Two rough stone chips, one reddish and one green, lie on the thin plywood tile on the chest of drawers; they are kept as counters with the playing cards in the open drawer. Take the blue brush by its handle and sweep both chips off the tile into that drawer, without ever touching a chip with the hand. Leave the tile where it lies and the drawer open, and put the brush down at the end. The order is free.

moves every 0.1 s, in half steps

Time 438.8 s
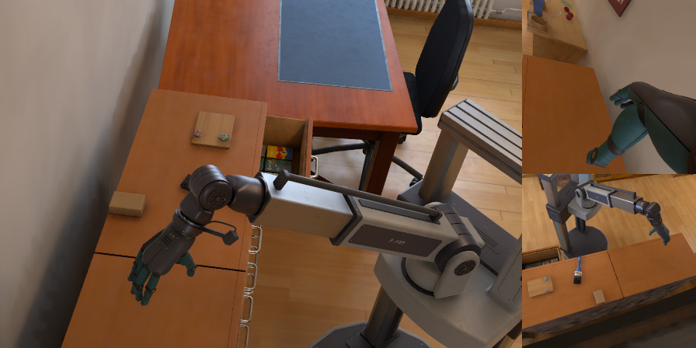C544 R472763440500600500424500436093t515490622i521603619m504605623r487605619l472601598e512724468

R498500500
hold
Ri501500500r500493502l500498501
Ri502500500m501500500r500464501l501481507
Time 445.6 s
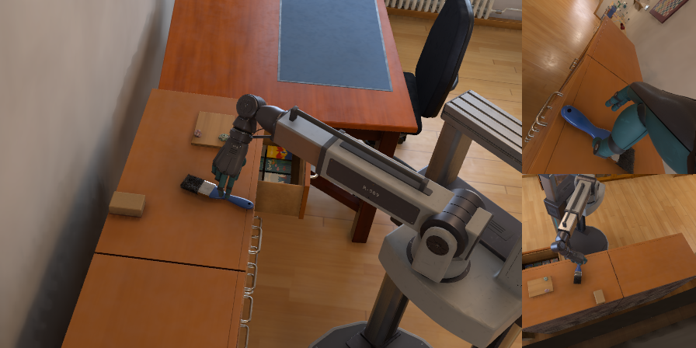C544 R501822569493600502463499407059t515511622i524584623m506585623r491531578l482532570e532772580

R490544508496502492500t500506500i500491500m500490500
R496538502496502492500t500504500i500497500m500495500
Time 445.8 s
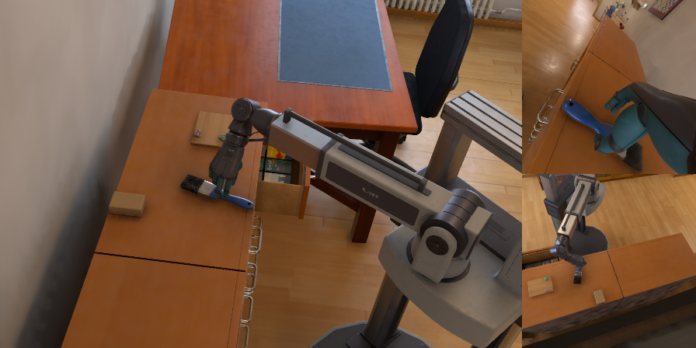C544 R500827570496600500462499407048t515515622i524578623m506578623r491531578l482532570e530776582

R498534500496500494500t500505500i500497500m500496500
R498528498t500500499i500495499m500496499
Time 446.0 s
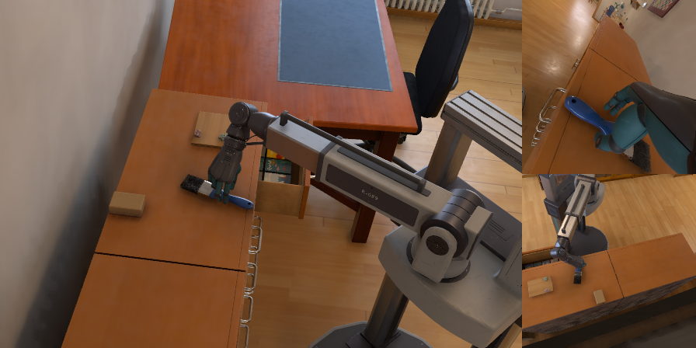C544 R500830570499600499462499408043t515518622i524576623m506576623r491531578l482532570e528780583

R500524498t501513497i499488499m500489498r500499497l501500498
R500514498500500500500t500498500i500499500m501500500r499500500l500500501
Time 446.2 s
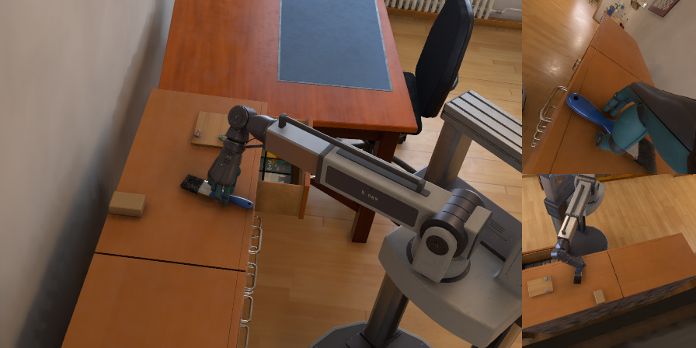C544 R500833570499600499462498407037t515520621i524571622m506571622r491531578l482532570e528782583

Rt500501501i500504501m500503501r500500501l500500501
R498506496
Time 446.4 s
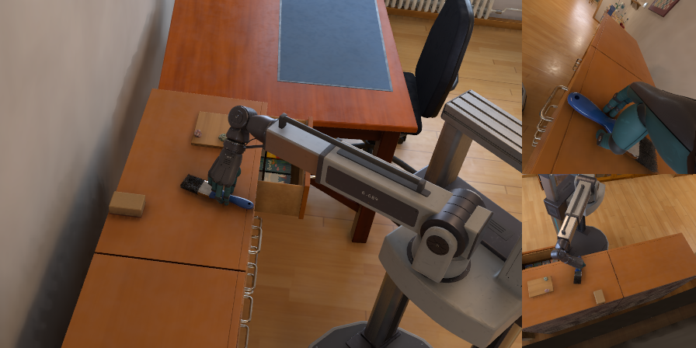C544 R500833570499600499462499407036t515521621i524572623m506572623r491531578l481532570e528782583

hold
R498506498t500500501i500495500m500498500
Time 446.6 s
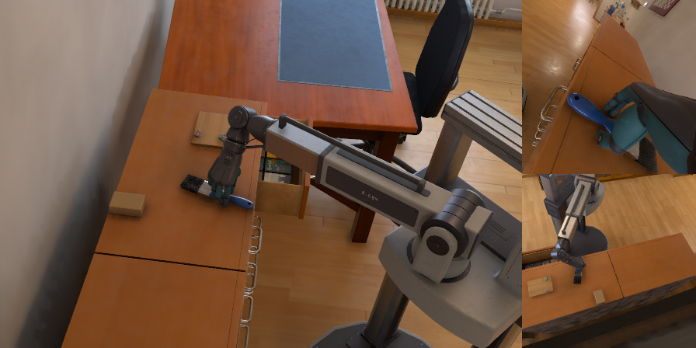C544 R500833570500600499462499407039t515521621i524575623m506574623r491531579l481532571e528782583

R498502498t500503501i500491500m500495500r500500499
R498498498t500504501m500495500
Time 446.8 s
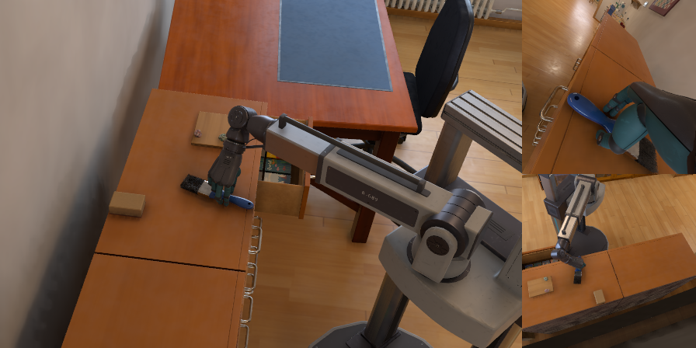C544 R500833570500600499462499407035t515521622i524570624m506572623r491531579l481532571e528782583

R498498498i500495499m500495500
Rt500506500m500495500
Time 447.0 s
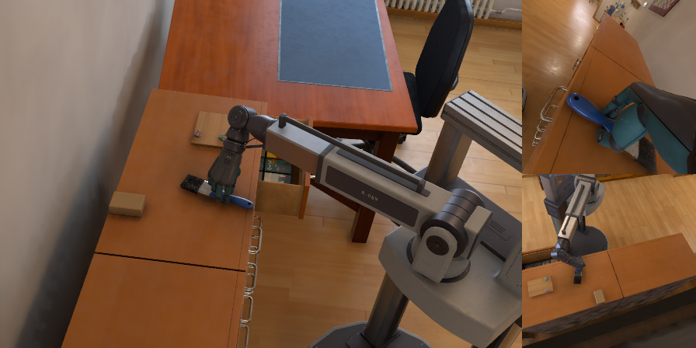C544 R500833570500600499462499407030t515523622i524567623m506569623r491531578l481532571e528781583

Rt500506500
Rt500502499m500499500
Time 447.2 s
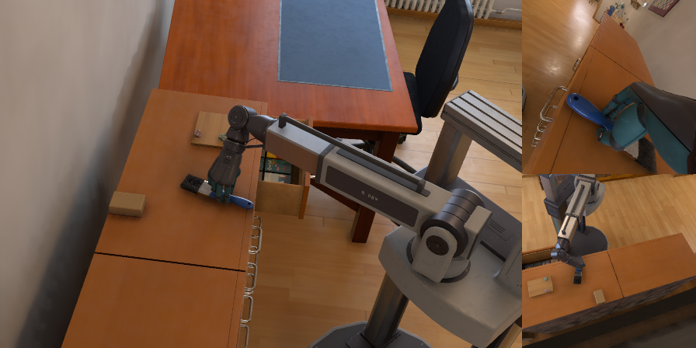C544 R500833570499600499462498407025t515526623i524565623m506566623r491531578l481532571e528781583

Rt500508498i500497500m500497499r500500498l501500499
R500502498t501513496i499493499m500493498r500499496l502499496
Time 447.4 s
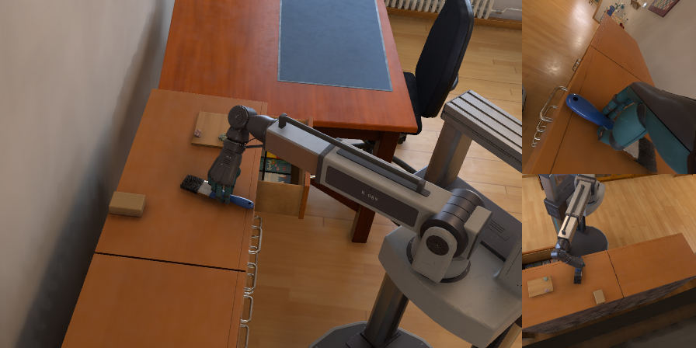C544 R500833570499600499462498407022t515528622i524564623m506565623r491531578l482532570e528782583

R500502498t501516495i499491498m500492497r500499496
Rt501512496r500499496l502499496
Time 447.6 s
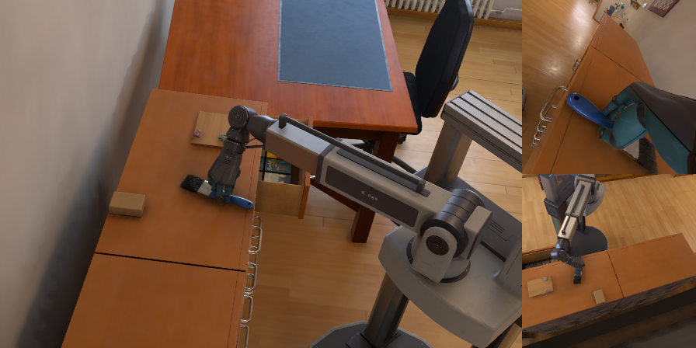C544 R500833570499600498462498407019t515530621i523563623m506564623r492531576l482531568e528782583

Rt501510497i499494499m500494498r500499496l502500496
Rt501508498i499495500m500496499r500499496l501500496
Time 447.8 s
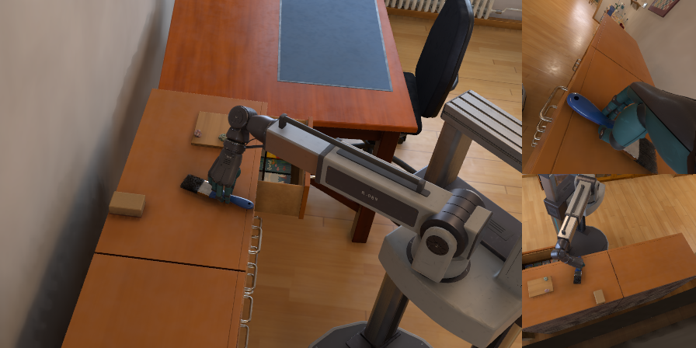C544 R500833570499600498462498407018t515530621i523562623m506564623r492530574l483531565e528782583

Rt500506500i498492498m498493500r500499496
Rt502517498i497483495m498486495
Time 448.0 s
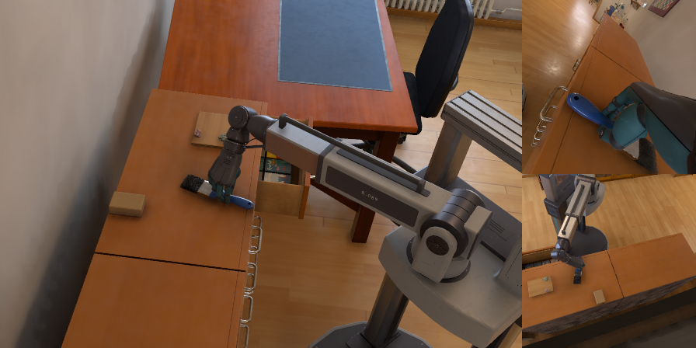C544 R500833570499600498462498407019t515530622i523562623m506564623r492529571l483531562e528782583

Rt502518497i497484495
Rm500488494
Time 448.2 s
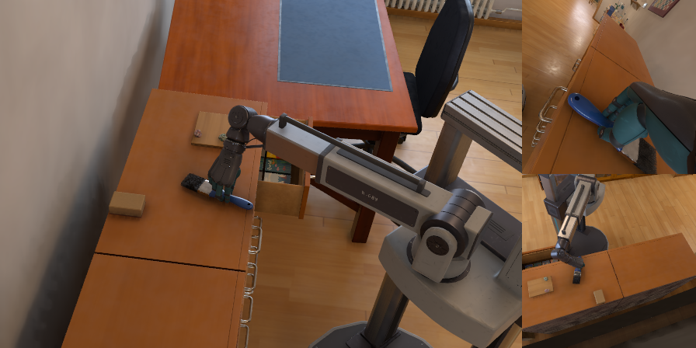C544 R500832570499600499462498407017t515529624i521560622m504562623r492529571l483531562e528781583

Rt502520495i499486496
Rt502520494m500490495
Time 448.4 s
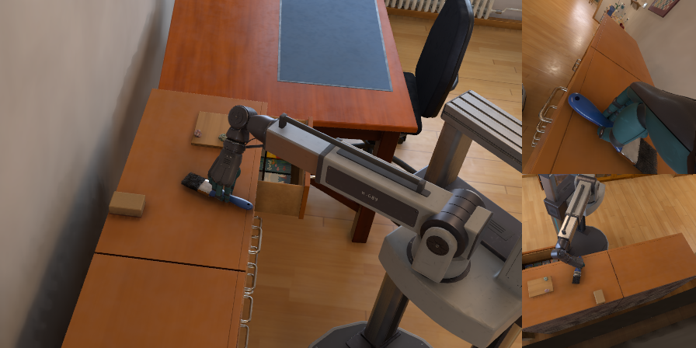C544 R500832570499600499462498407017t515529624i520560622m504561623r492529571l483531562e528781583

Rm500490496
R498506500
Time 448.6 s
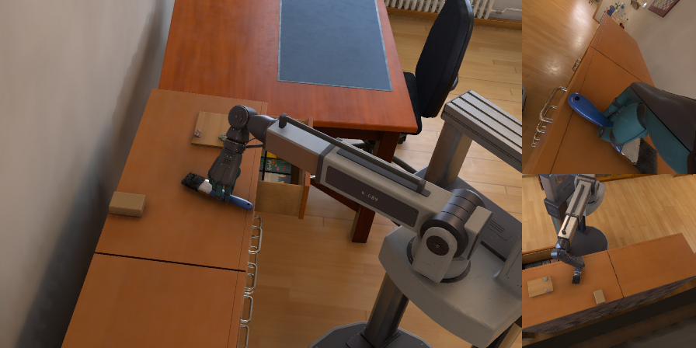C544 R500832570499600499462498407017t515529624i520560622m504561622r492529571l483531562e528781583

hold
hold
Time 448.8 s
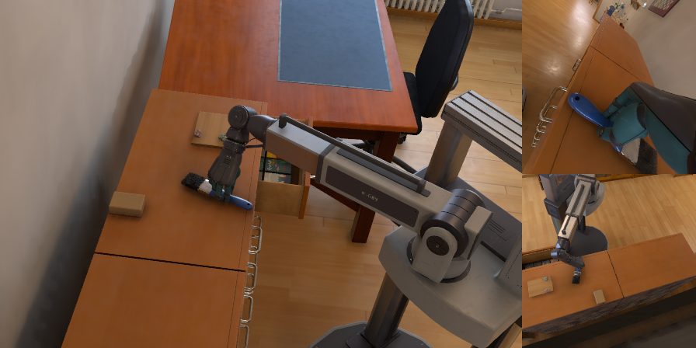C544 R500832570499600499462499407017t515529624i520560622m503561623r492529571l483531562e528781583

R500494500
R500478500
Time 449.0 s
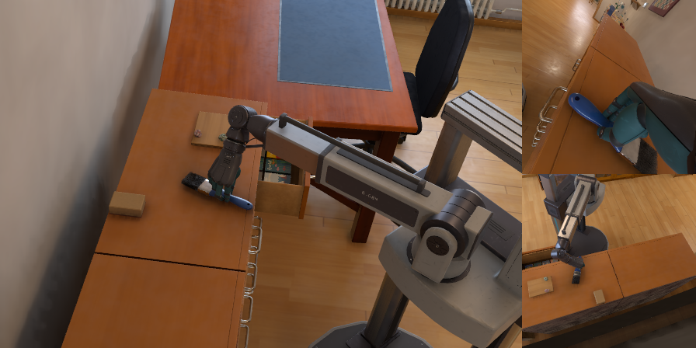C544 R500832570499600499462499408017t515528624i520559622m504560623r492529571l483531562e528781583

R500456498504500506500
R500442496506500510500
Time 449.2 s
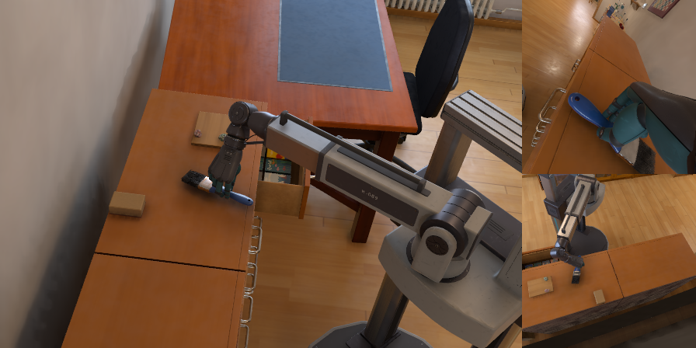C544 R500828570498600500462499408017t515527624i520558622m504560622r492529571l483531562e529777583

R502444496506500510500
R500458496506500508500
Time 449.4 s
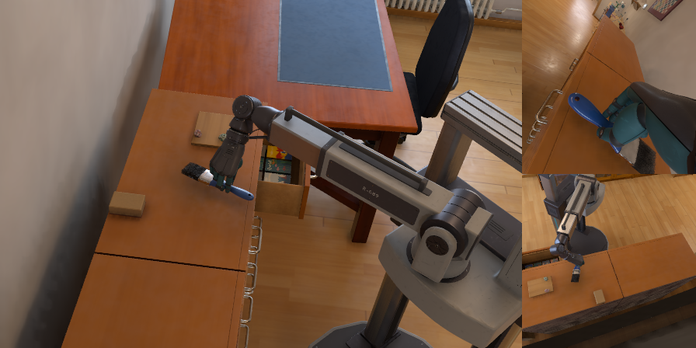C544 R500822570494600502462499408017t515527624i520558622m504560622r492529571l483531562e531772582

R500476498
hold
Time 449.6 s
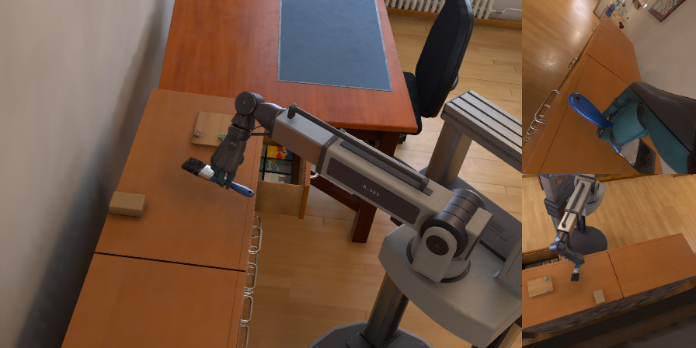C544 R500819570492600503462500407017t515527624i520558622m504560622r492529571l483531562e532769581

hold
hold
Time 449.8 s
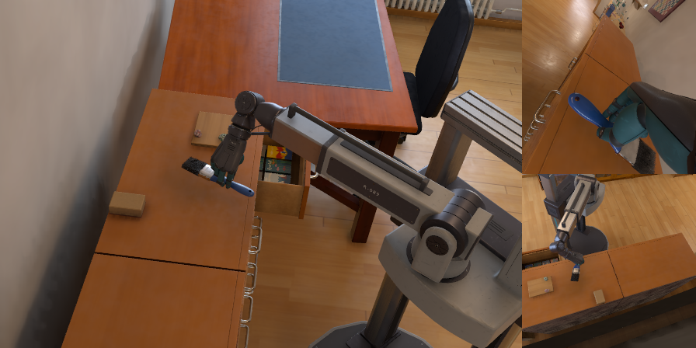C544 R500819570492600503462500408017t515527624i520558622m504560622r492529571l483531562e532769581

R496498496494508502500
R494496494486516506500
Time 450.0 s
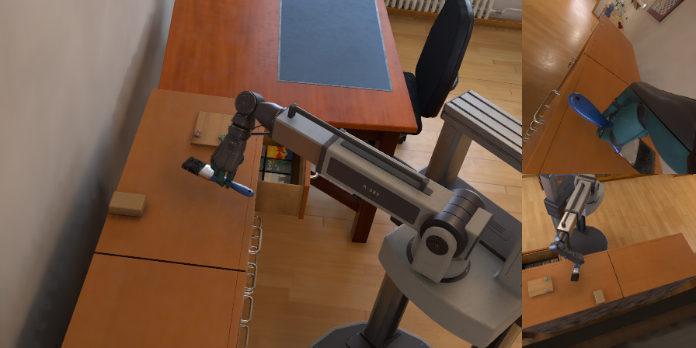C544 R500819570492600502460498408017t515527624i520558622m504560622r492529571l483531562e532770581

R492494496482522507500
R490494496478526507500
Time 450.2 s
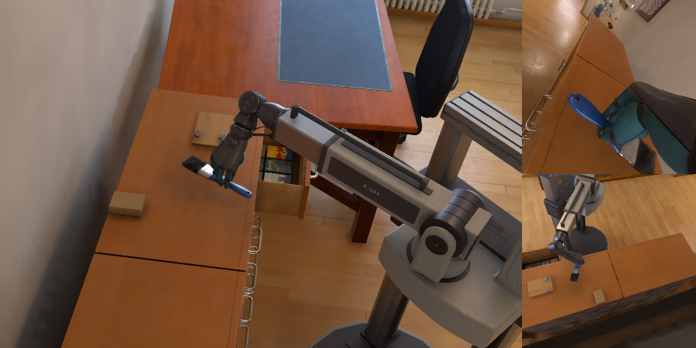C544 R499818570489599495453491412017t515527624i520558622m504560622r492529571l483531562e535771583

R488494496476528509500
R488492498476526509500
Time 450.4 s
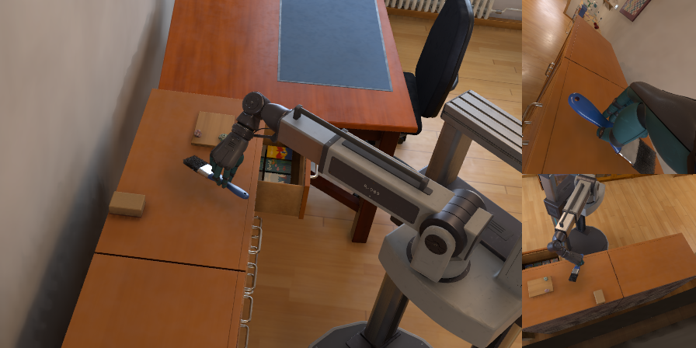C544 R498818569487599490447484417017t515527624i520558622m504560622r492529571l483531562e537773584

R488488502476526509500
R486486504476528509500
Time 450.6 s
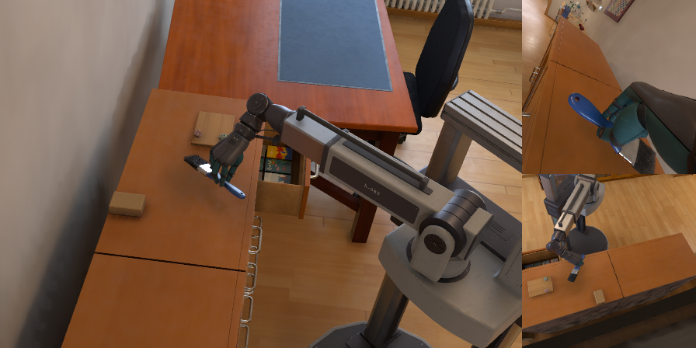C544 R496816569481596480438473427017t515527624i520558622m504559622r492529571l483531562e540775586

R486486504474528509500
R486486506474526507500
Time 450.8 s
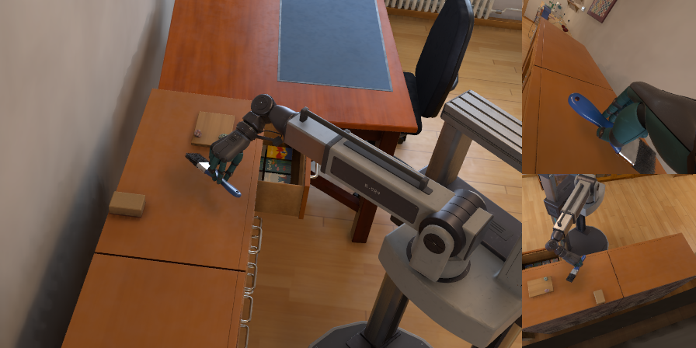C544 R495815569476593473431464437017t515527624i520558622m504559622r492529571l483531562e542777587

R486484508474526507500
R486482512476526509500
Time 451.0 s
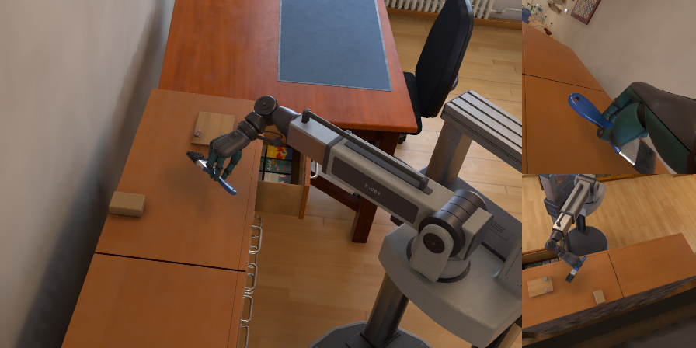C544 R493813570471590467427457447017t515527625i520558622m504559622r492529571l483531562e544779588

R486482514476526509500
R486482516474526507500
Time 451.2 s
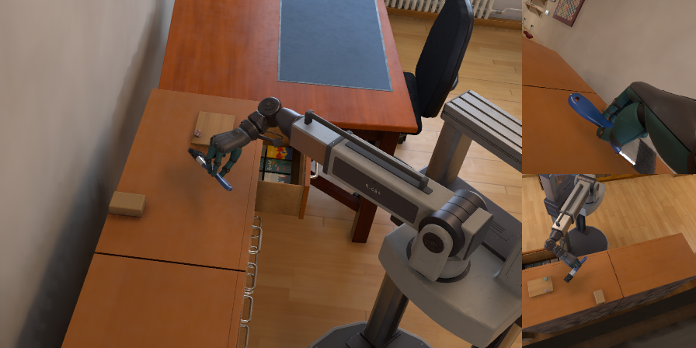C544 R491811572465585462424450459017t515527625i520558622m504559622r492529571l483531562e547781588

R486480518474526507500
R487478520474526507500
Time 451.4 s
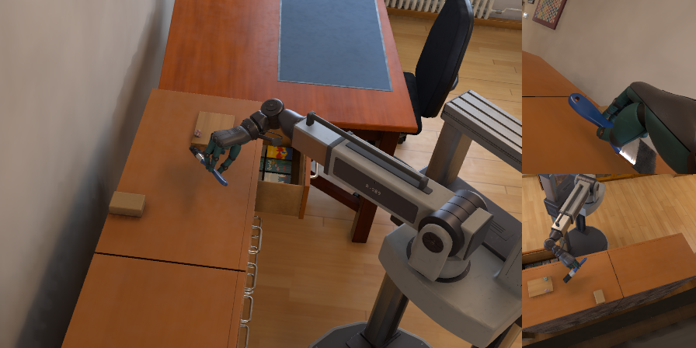C544 R489808574459580457421445472017t515527625i520558622m504559622r492529571l483531562e548782589

R487478522474526507500
R487478524474526507500
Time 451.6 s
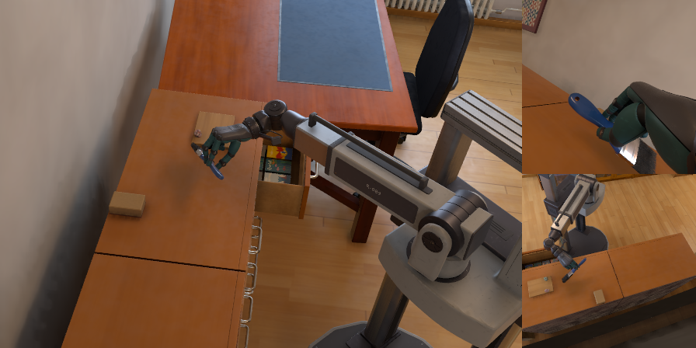C544 R488806575455576454421442482017t515527625i520558622m504559622r492529571l483531562e550784589

R487480526474526507500
R487478530474526507500
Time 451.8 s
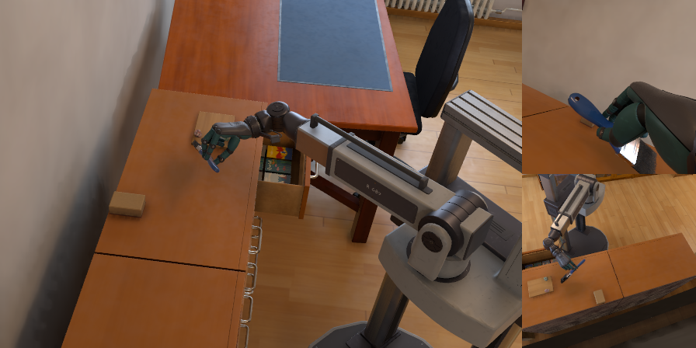C544 R486803579447569451421439499017t515527625i520558622m504559622r492529571l483531562e551785590

R487478532474526505500
R489478534474526505500
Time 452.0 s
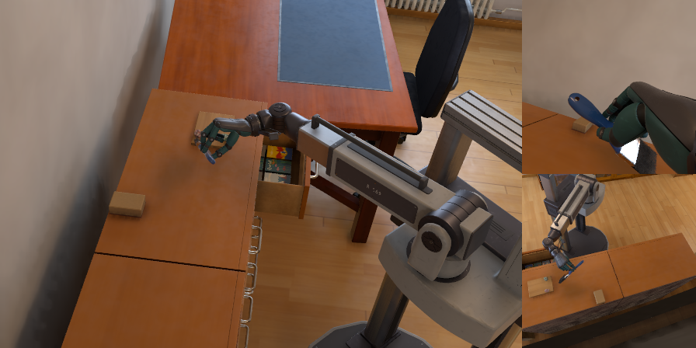C544 R485801583441563449423438513017t515527625i520558622m504559622r492529571l483531562e552786590

R489480536474526505500
R491480536474526505500
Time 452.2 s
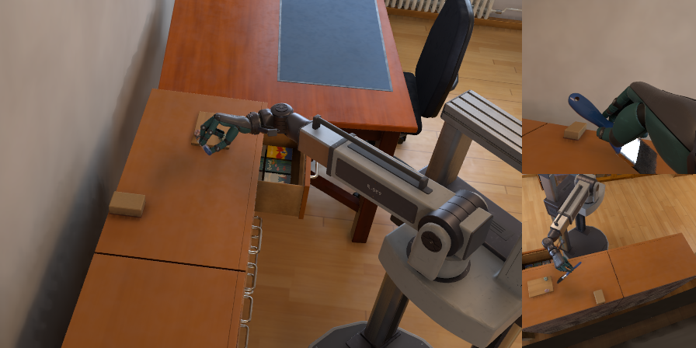C544 R483798587435557449426439526017t515527625i520558622m504559622r492529571l483531562e553786590

R491480538472526505500
R493482542472526503500
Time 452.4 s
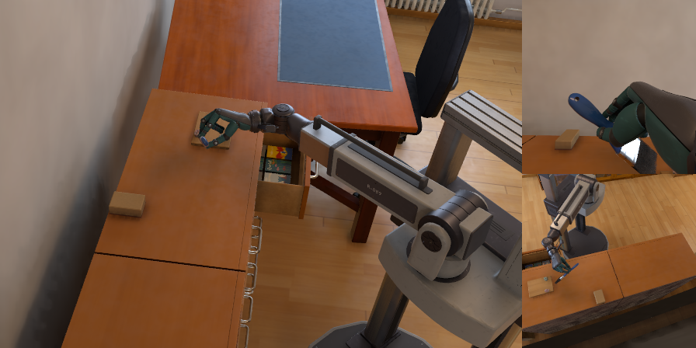C544 R482796591430550450430441540017t515527625i520558622m504559622r492529571l483531562e554787590

R493482544474526503500
R493482544474526503500
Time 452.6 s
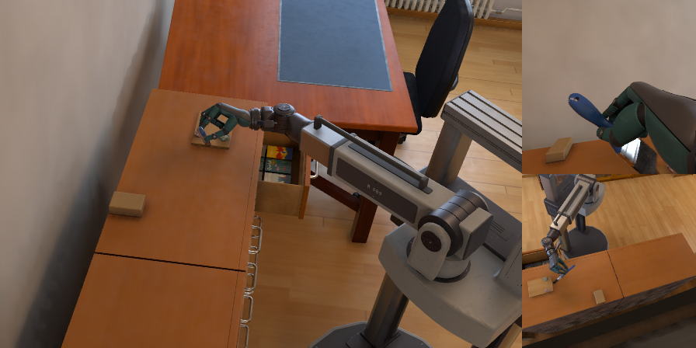C544 R481794596425545452434445552017t515527625i520558622m504559622r492529571l483531562e554787591

R495484544472526503500
R495486546472526503500
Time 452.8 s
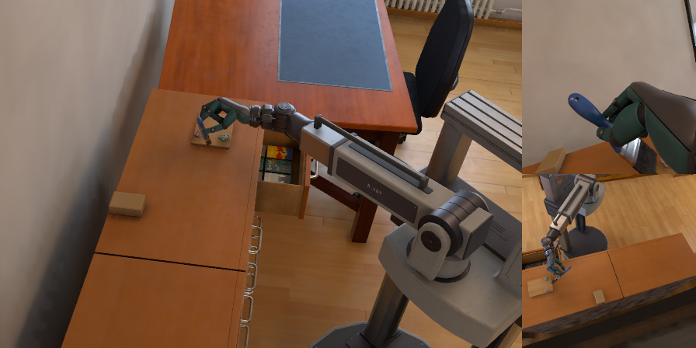C544 R480792602420539454440451563017t515527625i520558622m504559622r492529571l483531562e554786591

R497488548474526503500
R499488550474526503500
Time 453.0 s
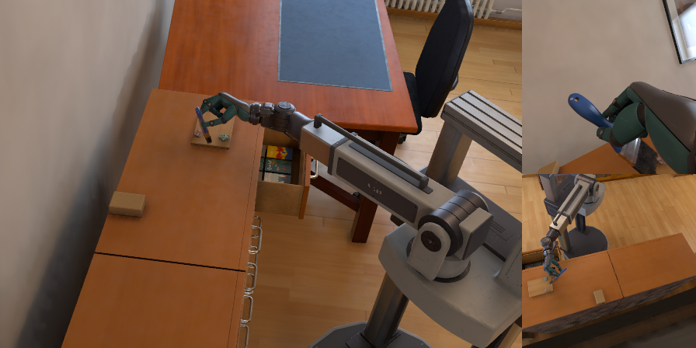C544 R480791607416534458447458573017t515527625i520558622m504559622r492529571l483531562e554786592

R499490550474526501500
R501492550474526501500
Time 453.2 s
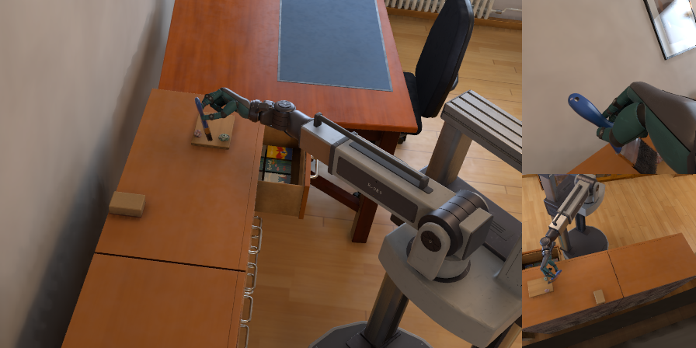C544 R479790613412529463454465582017t515527625i520558622m504559622r492529571l483531562e554785592

R503494552472528501500
R503494552472528501500
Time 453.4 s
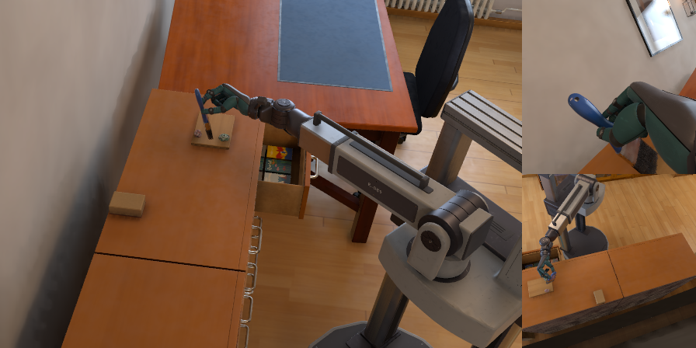C544 R479789619408525469463474589017t515527625i520558622m504559622r492529571l483531562e553785593

R505496552474528501500
R507498552474526501500
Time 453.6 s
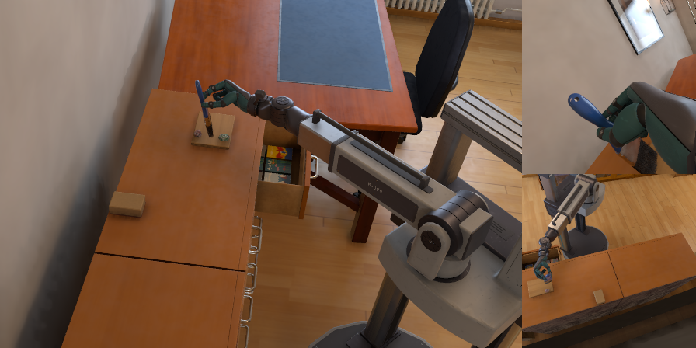C544 R480789626406522476472483595017t515527625i520558622m504559622r492529571l483531562e553784594

R507500544478522499500
R505500534484518500500
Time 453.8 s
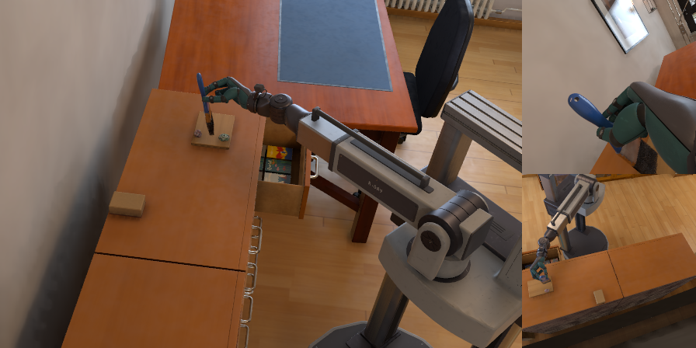C544 R480789631404520482480492598017t515527625i520558622m504559622r492529571l483531562e552782595

R503498518490512500500
hold
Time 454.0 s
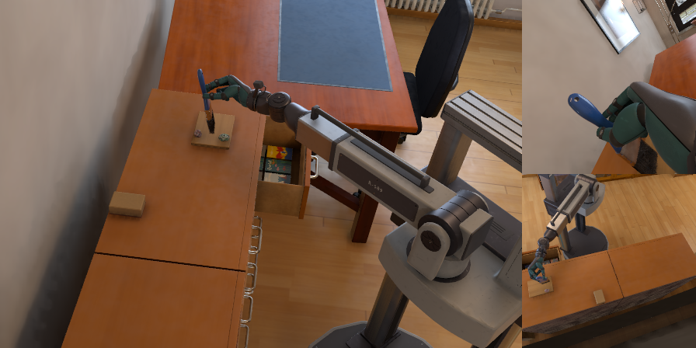C544 R481789634403520485484496599017t515527625i520558622m504559622r492529571l483531562e551782596

hold
hold
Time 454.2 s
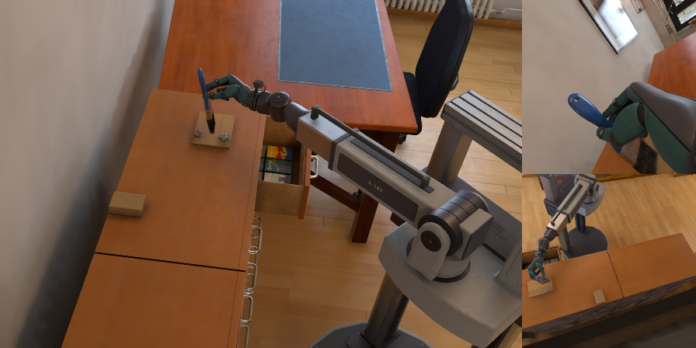C544 R481789634403520486485497599017t515527625i520558622m504559622r492529571l483531562e551782596

R504516498500500502500
R510532496
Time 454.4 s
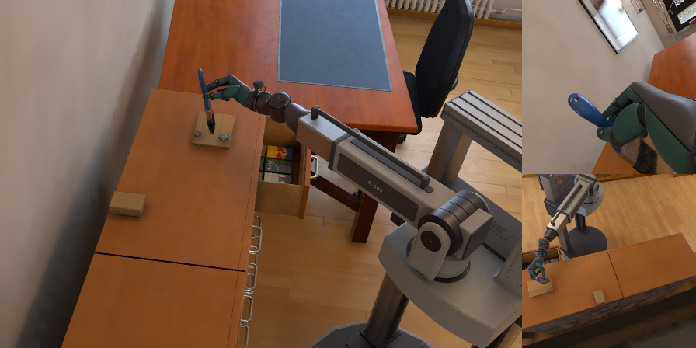C544 R481790634403519486485497599017t515527625i520558622m504559622r492529571l483531562e552783596

R510538496502500502500
R504532498
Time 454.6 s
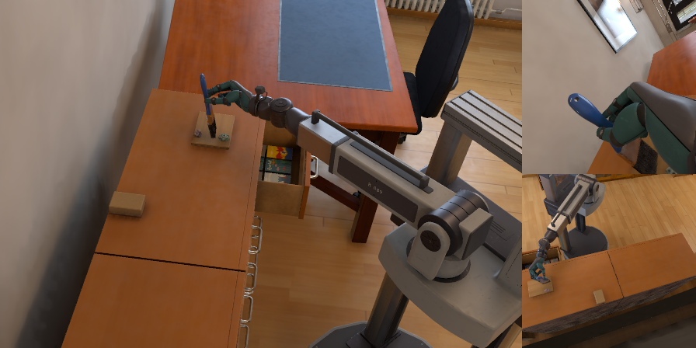C544 R482794634403518486485496599017t515527625i520558622m504559622r492529571l483531562e553787595

R500524498500500500500
R498516498
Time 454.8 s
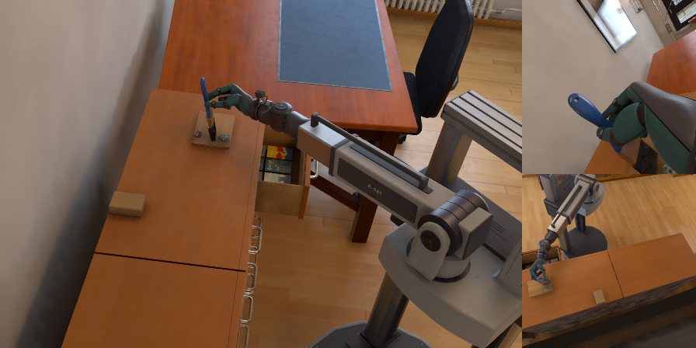C544 R482797634403518486485496599017t515527625i520558622m504559622r492529571l483531562e553790596

hold
hold
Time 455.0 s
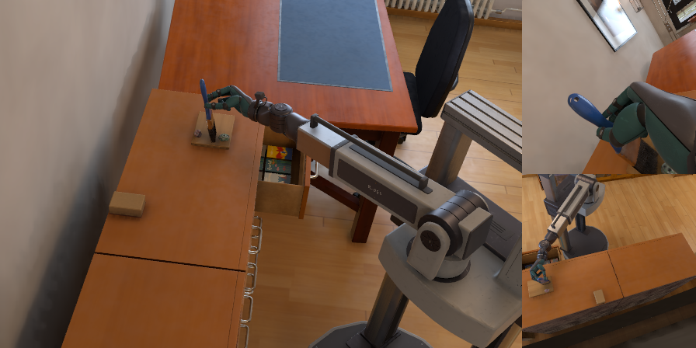C544 R482798634403518486485496599017t515527625i520558622m504559622r492529571l483531562e553790596

R500500496
hold
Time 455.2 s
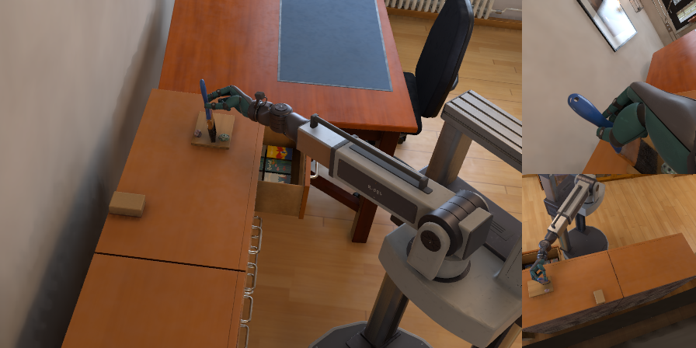C544 R482798634403518486485496599017t515527625i520558622m504559622r492529571l483531562e553790596

hold
R496494498
